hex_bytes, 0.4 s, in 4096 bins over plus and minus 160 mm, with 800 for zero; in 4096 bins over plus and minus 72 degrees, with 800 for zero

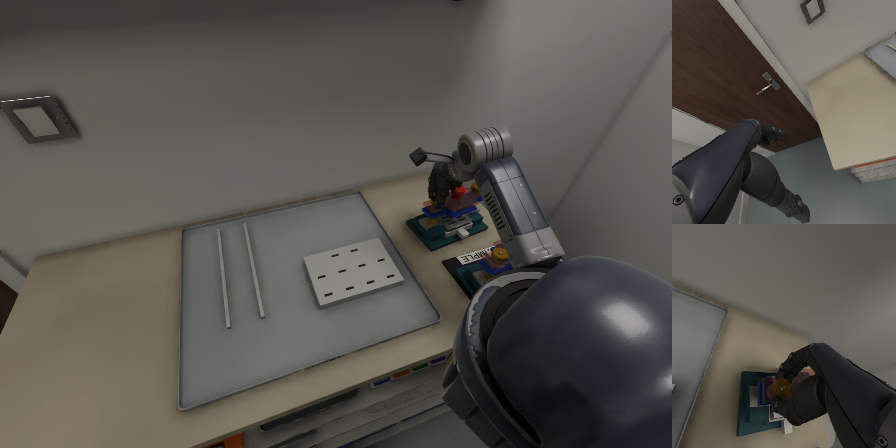R 245 477 579, 0 100 0, 7 0 100, 21, tips 15 29 124, 24 65 125, 7 66 125, -10 41 56, -22 41 51. L -562 255 -60, 0 100 0, 56 0 -83, 96, tips 15 12 123, 21 -106 124, 4 -106 125, -13 -107 122, -28 -104 102. Base. Head -34 44. Camera 601, 0 70 72, 100 0 0

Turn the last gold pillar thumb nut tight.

806802800804804D4CEF68007D581A8028058007FB8018037F581E7F1800800800800800800800800800000800800800800800800800800800800800800800800800800800800800800
